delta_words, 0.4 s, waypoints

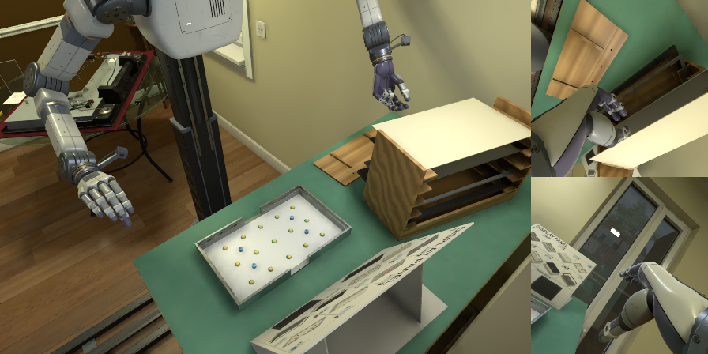R -328 536 474, 56 57 -60, 39 -82 -42, 96, tips 15 -12 123, 21 106 124, 4 106 125, -13 107 122, -28 104 102. L 394 529 891, 34 20 -92, 7 -98 -19, 17, tips 15 -31 125, 23 -63 125, 6 -63 125, -10 -40 66, -21 -39 59. Base. Camera 763, -3 68 74, 100 5 0

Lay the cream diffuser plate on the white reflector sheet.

R near 1t500500500r500500500l500500500 L right 29 down 1 near 17 tipaway 0 open 1t501501499i500500500m500501501r500500500l501501500 B500500500
